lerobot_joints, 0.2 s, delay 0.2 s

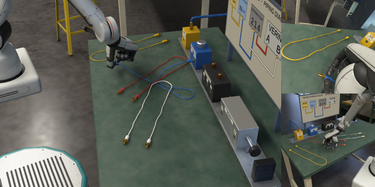R joints 27 22 123 49 48 -116, 527 -69 880, -12 16 -98, 86 51 -2, 0, tips 24 52 154, 26 79 156, 10 64 90, -14 60 80, -31 59 73. Torso joints 538. Base. Camera 31 -1468 1778, 32 75 -58, 91 -42 -4
{"j1.pos": 26.7, "j2.pos": 21.5, "j3.pos": 122.6, "j4.pos": 48.8, "j5.pos": 48.3, "j6.pos": -116.0, "grip.pos": 0, "thumb_x.pos": 24.4, "thumb_y.pos": 51.9, "thumb_z.pos": 154.0, "index_x.pos": 26.3, "index_y.pos": 78.8, "index_z.pos": 156.4, "middle_x.pos": 9.6, "middle_y.pos": 63.5, "middle_z.pos": 89.7, "ring_x.pos": -14.2, "ring_y.pos": 59.8, "ring_z.pos": 79.9, "little_x.pos": -30.9, "little_y.pos": 59.2, "little_z.pos": 72.6, "t1.pos": 538.5, "forward.pos": 0.0, "left.pos": 0.0, "turn_left.pos": 0.0}

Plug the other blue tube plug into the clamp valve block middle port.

{"j1.pos": 25.8, "j2.pos": 11.4, "j3.pos": 116.6, "j4.pos": 28.0, "j5.pos": 52.2, "j6.pos": -82.2, "grip.pos": 0, "thumb_x.pos": 25.6, "thumb_y.pos": 61.4, "thumb_z.pos": 149.9, "index_x.pos": 28.0, "index_y.pos": 69.8, "index_z.pos": 152.2, "middle_x.pos": 9.6, "middle_y.pos": 64.0, "middle_z.pos": 89.2, "ring_x.pos": -14.2, "ring_y.pos": 60.6, "ring_z.pos": 79.5, "little_x.pos": -30.8, "little_y.pos": 59.1, "little_z.pos": 72.0, "t1.pos": 538.4, "forward.pos": -0.2, "left.pos": 0.0, "turn_left.pos": 0.0}
